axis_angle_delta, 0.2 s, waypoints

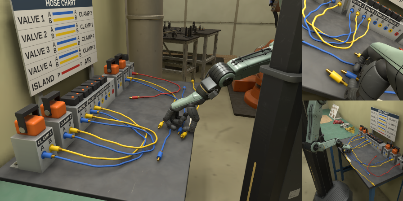R 119 275 -3, -13 12 -98, 67 75 0, 10, tips 22 37 127, 23 79 130, 8 52 90, -13 48 80. Base. Camera -587 653 462, 86 -32 -39, -35 -94 0

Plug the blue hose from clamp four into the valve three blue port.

position: -0.1 -0.1 -0.5; rotation: -0.53 -0.54 0.65 0.8; gripper: 0.7; thumb: 0.1 0.3 0.2; index: 0.0 0.0 0.0; middle: 0.0 0.0 -0.1; ring: 0.0 0.0 0.0
base: 0.0 0.0 0.0
